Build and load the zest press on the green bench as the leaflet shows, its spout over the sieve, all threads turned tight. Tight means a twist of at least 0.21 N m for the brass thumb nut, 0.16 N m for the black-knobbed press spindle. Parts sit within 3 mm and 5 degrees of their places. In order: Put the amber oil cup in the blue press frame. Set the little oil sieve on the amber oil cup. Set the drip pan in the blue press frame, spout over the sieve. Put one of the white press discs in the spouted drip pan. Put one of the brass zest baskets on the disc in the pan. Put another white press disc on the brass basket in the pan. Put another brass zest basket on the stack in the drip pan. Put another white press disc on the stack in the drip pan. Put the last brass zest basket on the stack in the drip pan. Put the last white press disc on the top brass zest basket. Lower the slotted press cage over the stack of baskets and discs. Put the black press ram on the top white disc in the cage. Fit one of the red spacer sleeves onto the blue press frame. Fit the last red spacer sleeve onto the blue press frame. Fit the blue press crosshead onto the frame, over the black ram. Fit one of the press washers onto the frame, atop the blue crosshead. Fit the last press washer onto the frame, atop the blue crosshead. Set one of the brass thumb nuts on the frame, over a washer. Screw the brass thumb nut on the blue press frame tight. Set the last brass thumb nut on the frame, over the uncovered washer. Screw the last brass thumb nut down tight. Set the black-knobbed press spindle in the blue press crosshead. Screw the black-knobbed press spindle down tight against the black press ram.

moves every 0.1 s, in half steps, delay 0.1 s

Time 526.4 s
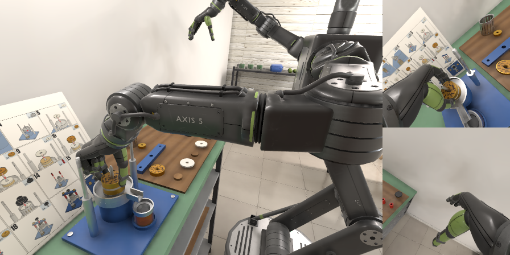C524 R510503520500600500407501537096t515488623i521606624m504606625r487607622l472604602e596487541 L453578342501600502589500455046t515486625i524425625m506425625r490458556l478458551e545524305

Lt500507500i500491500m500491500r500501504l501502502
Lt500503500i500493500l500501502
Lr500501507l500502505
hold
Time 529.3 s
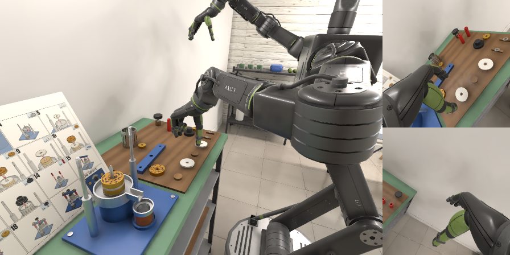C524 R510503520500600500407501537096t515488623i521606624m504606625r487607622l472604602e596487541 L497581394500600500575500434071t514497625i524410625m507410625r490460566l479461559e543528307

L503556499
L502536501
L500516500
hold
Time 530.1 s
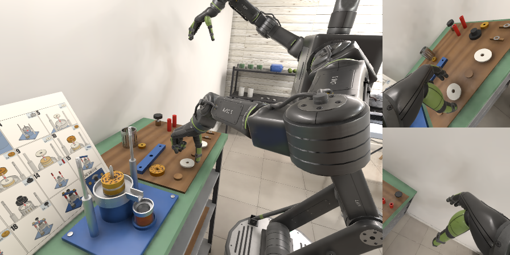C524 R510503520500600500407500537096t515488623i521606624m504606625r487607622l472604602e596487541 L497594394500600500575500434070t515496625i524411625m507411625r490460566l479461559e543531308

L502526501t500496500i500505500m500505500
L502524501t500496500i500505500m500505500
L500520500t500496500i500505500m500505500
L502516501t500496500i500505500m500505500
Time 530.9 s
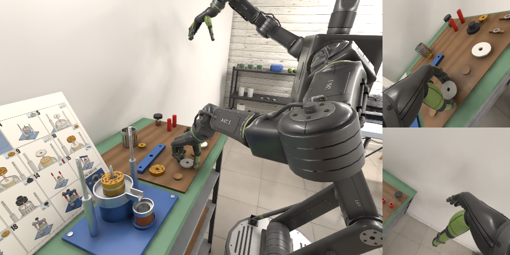C524 R510503520500600500407501537096t515488623i521606624m504606625r487607622l472604602e596487541 L497601394500600500575500434048t515487625i524424625m507423625r490460566l479461559e542534309

Lt500496500i500505500m500505500
Lt500499500i500501500m500501500
Lt500494499i499502499m500501499l500500499
Lt501488499i499504499m500503499r500500497l500500497
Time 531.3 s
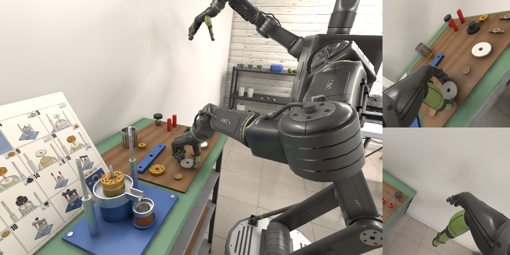C524 R510503520500600500407501537096t515488623i521606624m504606625r487607622l472604602e596487541 L497600394500600500575500434045t515487625i524426626m507426626r490460566l479461559e542534309

Lt501485498i499506499m500506498
Lt501487498r500500497
Lt501487498i499509499m500508498r500500497l501499498
Ll501499498
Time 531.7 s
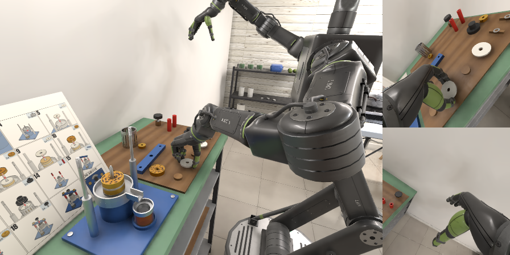C524 R510503520500600500407501537096t515488623i521606624m504606625r487607622l472604602e596487541 L497600394500600500575500434043t515484624i524426625m507426625r490460563l479460556e542534309

L502494501r500500497l501499498
L502472501t500486498m499506499r500500497l500500498
L500446500
L502416501r500499497l500500498
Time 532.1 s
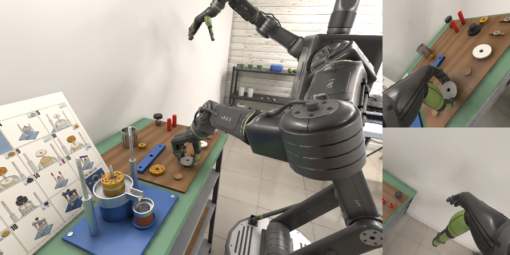C524 R510503520500600500407501537096t515488623i521606624m504606625r487607622l472604602e596487541 L496595394500600500575500434043t515484624i523427626m506427625r491460559l479460553e543532308

L502398501e500462493
L503390499
L500388500t501486498r499499499l500499499
L491392495
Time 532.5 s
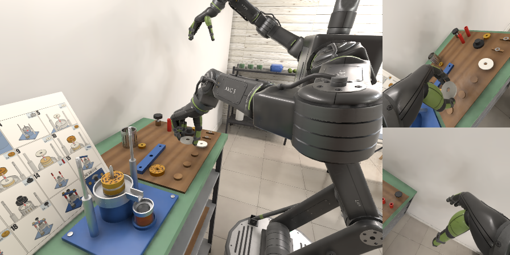C524 R510503520500600500407501537096t515488623i521606624m504606625r487607622l472604602e596487541 L496572394499600500575501434043t514484624i523427626m506427625r490459557l479459552e543524306

L479396488498498499500
L458412473499496497500r500498499
L437430461501492498500
L423454450500490500500
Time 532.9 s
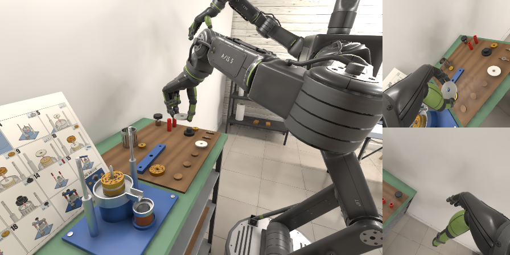C524 R510503520500600500407500537096t515488623i521606624m504606625r487607622l472604602e596487541 L487553388500600500577500437043t515484624i523427626m506427625r490457556l478458551e542521307

L417474444500490500500
L417484437500488500500
L419488429500488500500
L430490422499488502500
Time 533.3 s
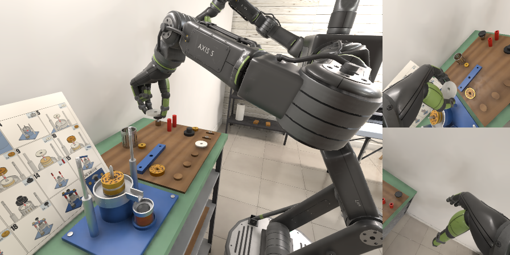C524 R509503520500600500407501537096t515488623i521606624m504606625r487607622l472604602e596487541 L471549377501600500582499442043t515484624i523427626m506427625r490457556l478458551e540521308

L440488413499488502500
L452490404499488502500
L464496404500488500500
L471516411500488500500
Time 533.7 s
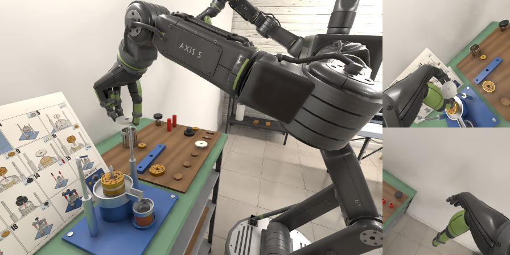C524 R510503520500600500407500537096t515488623i521606624m504606625r487607622l472604602e596487541 L458548357501600501586499450043t515484624i523427626m506427625r490457556l478458551e540521308

L476538426499490502500
L486556452499494502500
L495564474
L501554491
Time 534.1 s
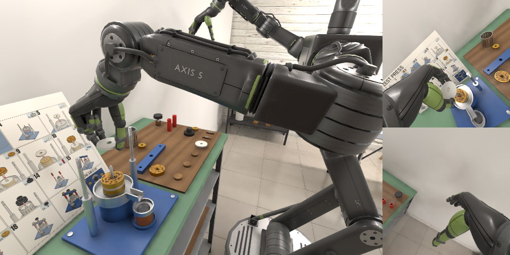C524 R510503520500600500407500537096t515488623i521606624m504606625r487607622l472604602e596487541 L454557343501600501589499455043t515484624i523427626m506427625r490457556l478458551e544521306

L503536499
L503516502
hold
hold
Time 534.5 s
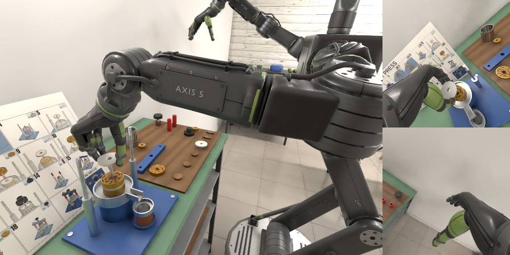C524 R510503520500600500407501537096t515488623i521606624m504606625r487607622l472604602e596487541 L453565342501600501589499455043t515484624i523427626m506427625r490457556l478458551e545522305

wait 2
L502510501
L501520503499498502500
L502522504
L503518502
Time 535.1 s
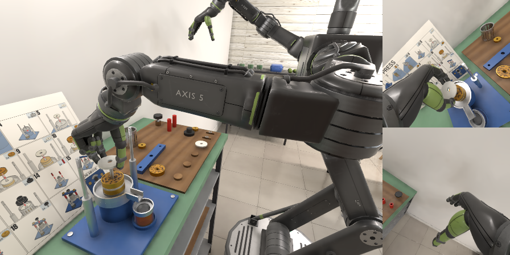C524 R510503520500600500407501537096t515488623i521606624m504606625r487607622l472604602e596487541 L453567342501600500589500455043t515484624i523427626m506427625r490457556l478458551e545523305

L504524500
L502530501
L502530501e496502502
L502524501e497496501
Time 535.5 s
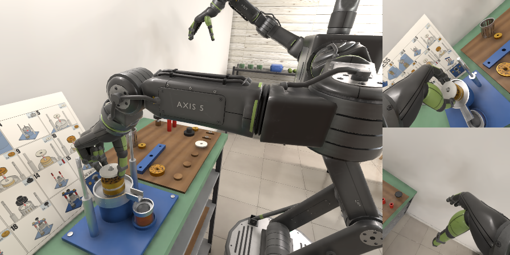C524 R510503520500600500407500537096t515488623i521606624m504606625r487607622l472604602e596487541 L453573343500600500590500456043t515484624i523427626m506427625r490457556l478458551e545523305

L502510501e499500502
hold
hold
hold
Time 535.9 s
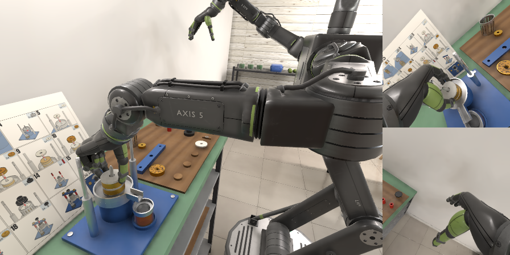C524 R510503520500600500407500537096t515488623i521606624m504606625r487607622l472604602e596487541 L453576343500600500590500456042t515485624i523427626m506427625r490457556l478458551e545523305

Lt501489499i500506499m500505499
Lt500496500i500502500m500502500
Lt500501500i500499500m500499500
Lt500503500i500497500m500497500
Lt500505500i500495500m500495500
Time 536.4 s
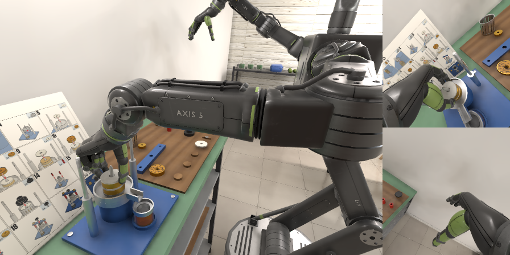C524 R510503520500600500407501537096t515488623i521606624m504606625r487607622l472604602e596487541 L453577343500600500590500456045t515486624i524426626m506426626r490457556l478458551e545523305

Lt500508500i500489500m500489500r500502504l500501502
Lt500503500i500492500m500492500l500502505
Lr500502507l500501504
Lt501498500r500500504
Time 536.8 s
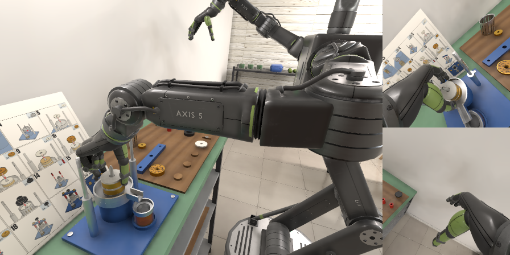C524 R509503520500600500407501537096t515488623i521606624m504606625r487607622l472604602e596487541 L453577343500600500590500456061t514492624i524416626m506416626r490459559l478460555e545523305

Lr500500504l500500502
hold
Lr500500502l500500502
Lr500500502
L504492500t500506500i500494500m501493500l501500501
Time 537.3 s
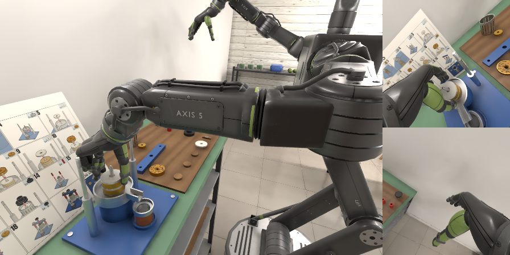C524 R510503520500600500407501537096t515488623i521606624m504606625r487607622l472604602e596487541 L453577343500600500590500456059t515491624i524416626m506416626r490459565l478460558e545523305

L503470502r500501501l501500501
L503444506500496500500
L509424517500484500500l500501501
L514418527500474500500
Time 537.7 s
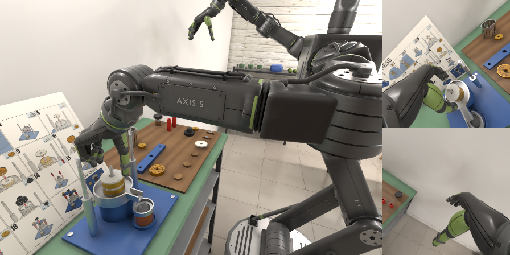C524 R509503520500600500407501537096t515488623i521606624m504606625r487607622l472604602e596487541 L454567344500600500592500460071t515496625i524410626m507409626r490460566l479460559e545522305

L519430535500466500500
L520450537500462500500
L519464539500462500500
L519470539500462500500
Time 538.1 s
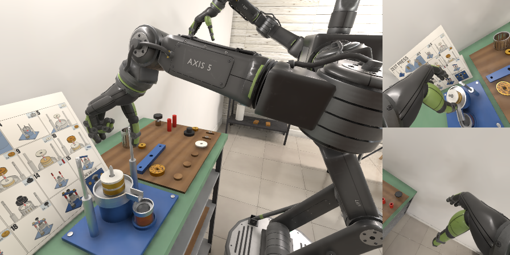C524 R510503520500600500407500537096t515488623i521606624m504606625r487607622l472604602e596487541 L457555352500600501599500486072t515497624i524410626m507409626r490460566l478461559e544521306

L519478539498462499500
L520480537498462499500
L519482539500462500500
L521482540500462500500
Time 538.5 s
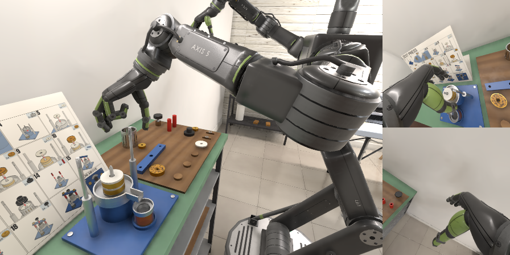C524 R509503520501600500407501537096t515488623i521606624m504606625r487607622l472604602e596487541 L461551360500600501599500515072t515497624i524410626m507409626r490460566l478461559e538522310

L521484540498462499500
L519484539498462499500e459504538
L520486537500462500500e459502541
L520488537500460500500e458504547
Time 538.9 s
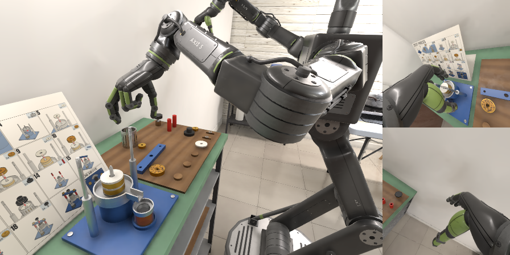C524 R510503520500600500407500537096t515488623i521606624m504606625r487607622l472604602e596487541 L464548367499600500592500540072t515497624i524410626m507409626r490460566l478461559e531523316

L520494537498462499500e458504552
L519496539498462499500e460486548
L521504540498462499500e467458541
Re498496499 L520510537500462500500e473438538
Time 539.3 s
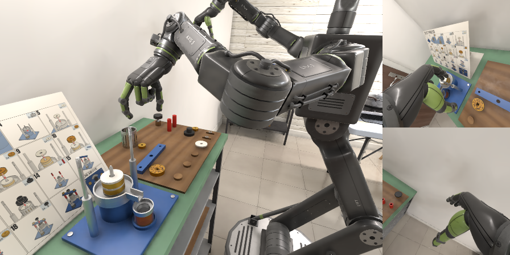C524 R510504520501600500407501537096t515488623i521606624m504606625r487607622l472604602e596488541 L468548376500600499574500568072t515497624i524410626m507409626r490460566l478461559e521520328

L518526536500462500500e477446540
L517548533500464500500e476468544
L514562524500474500500e482486534
L511576513500484500500e489494523
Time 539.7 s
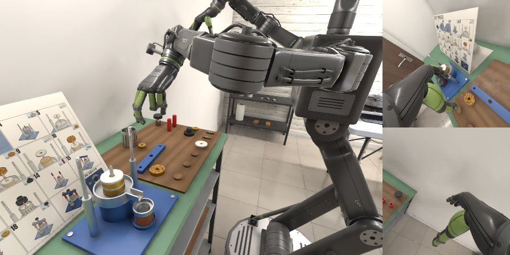C524 R510503520500600500407501537096t515488623i521606624m504606625r487607622l472604602e596487541 L471558383499600499555501584072t515497624i524410626m507409626r490460566l478461559e517512335

L507582504e493502512
Re496502500 L503580499e495512509
L503580499e495520509
L503582499
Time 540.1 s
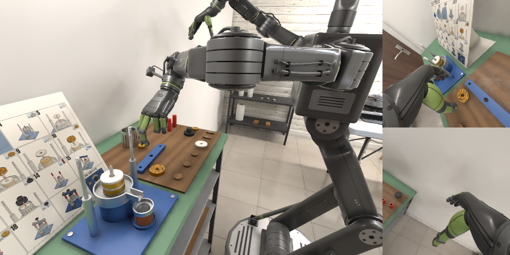C524 R510503520500600500407500537096t515488623i521606624m504606625r487607622l472604602e596487541 L472574384500600499552501585072t515497624i524410626m507409626r490460566l478461559e516512337

L502574501
L503572499
L503556499
L503536499
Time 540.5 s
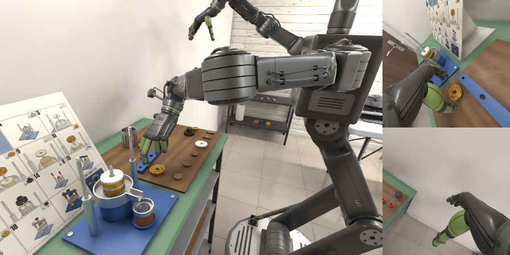C524 R510503520500600500407500537096t515488623i521606624m504606625r487607622l472604602e596488541 L472590384500600499552501585072t515497624i524410626m507409626r490460566l478461559e515520339

L503516499
L503504499
hold
hold
L502512497t500495500i500503500m500505500
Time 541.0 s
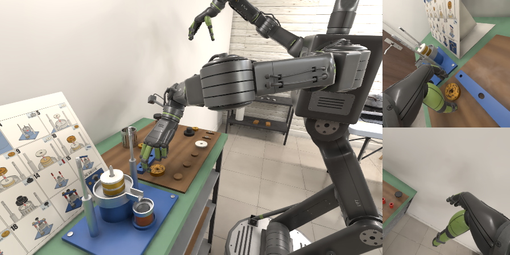C524 R510503520500600500407500537096t515488623i521606624m504606625r487607622l472604602e596488541 L472594384500600499552501585072t515497624i524410626m507409626r490460566l478461559e515522340

L503526495
L505528496i500503500m500505500
L504522498t500496500i500503500m500505500
L503512499t500496500i500503500m500505500e497502510
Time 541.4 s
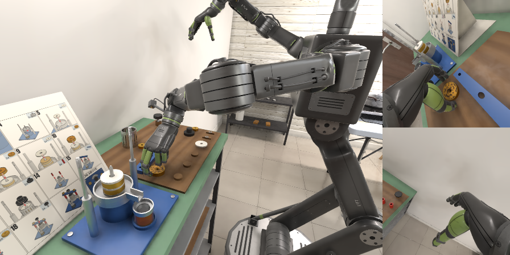C524 R510503520500600500407501537096t515488623i521606624m504606625r487607622l472604602e596488541 L472599383500600499552501585064t515492624i524413626m507414626r490460566l478461559e515524340

Lt500496500i500503500m500505500
Lt500496500i500503500m500505500
Lt500496500i500504500m500505500
Lt500496500i500504500m500506500
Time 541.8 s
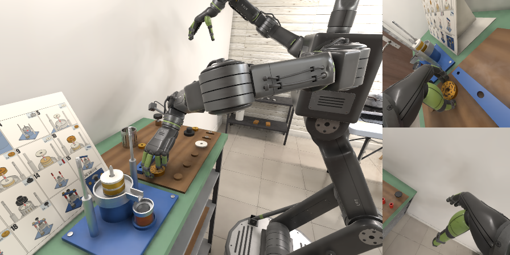C524 R510503520500600500407500537096t515488623i521606624m504606625r487607622l472604602e596487541 L472601383500600499552501585054t515488625i524417626m507420626r490460566l478461559e515524340

Lt500496500i500504500m500506500
Lt500496500i500505500m500506500
Lt499501500i500505500m500500499
Li500506499
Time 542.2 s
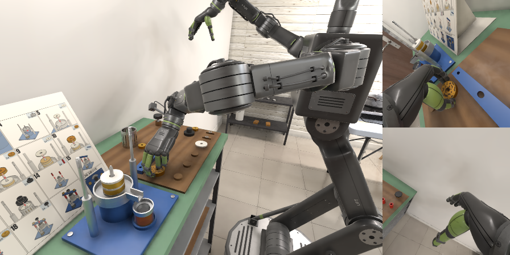C524 R510503520500600500407501537096t515488623i521606624m504606625r487607622l472604602e596487541 L472601383500600499552501585046t516485625i524423626m507426626r490460566l478461559e515524340

Li500506499
Li500506500
Lt501493499i500501500m500502500
Lt501487498i499503499m499505499r500500497l501499498
